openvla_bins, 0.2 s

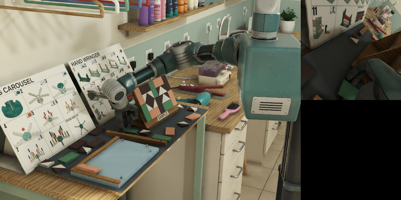R -104 114 1738, 8 94 32, 28 -33 90, 37, tips 14 23 124, 24 77 125, 7 71 125, -10 40 65, -21 39 59. Base. Camera 1609, 1 -94 -34

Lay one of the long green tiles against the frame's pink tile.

128 121 125 128 128 128 45 129 131 128 127 127 128 128 127 128 128 128 127 128 128 127 128 128 128
